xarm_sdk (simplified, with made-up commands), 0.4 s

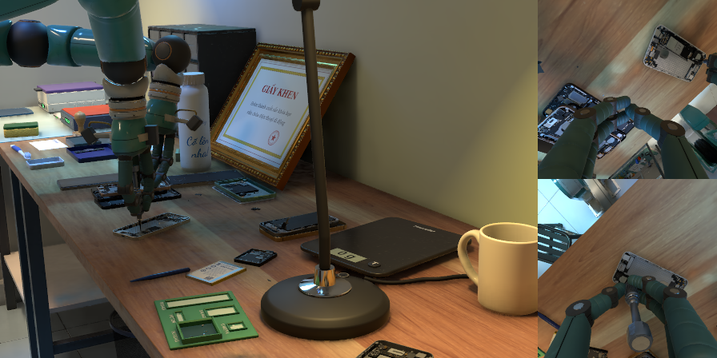R 493 -101 54, 1 -1 -100, 59 81 0, 3, tips 0 -9 145, 12 9 146, -12 13 145. L 562 49 57, -29 -12 -95, -70 -65 29, 0, tips 0 6 145, 12 -4 146, -12 -3 146. Base. Camera 172 -1256 391, 43 87 -25, 90 -45 -2
right.set_servo_cartesian([492.7, -100.5, 54.0, 179.8, 0.8, 144.0])
right.set_gripper_position(20)
right.move_thumb(0.0, -9.3, 145.1)
right.move_index(11.5, 8.5, 145.8)
right.move_middle(-11.5, 12.9, 145.3)
left.set_servo_cartesian([562.4, 48.6, 57.1, 163.1, 6.1, -48.7])
left.set_gripper_position(0)
left.move_thumb(0.0, 5.7, 145.1)
left.move_index(11.5, -3.9, 146.2)
left.move_middle(-11.5, -3.2, 146.3)
base.move(0.0, 0.0, 0.0)

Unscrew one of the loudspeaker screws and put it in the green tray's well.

right.set_servo_cartesian([494.8, -103.6, 51.8, 180.2, 0.2, 192.5])
right.set_gripper_position(0)
right.move_thumb(0.0, 11.0, 134.6)
right.move_index(11.5, -1.5, 141.6)
right.move_middle(-11.5, -8.9, 135.0)
left.set_servo_cartesian([562.2, 48.6, 56.1, 163.1, 6.1, -48.7])
left.move_thumb(0.0, 3.9, 144.4)
left.move_index(11.5, -2.4, 145.4)
left.move_middle(-11.5, -1.6, 145.9)
base.move(0.2, 0.0, 0.0)
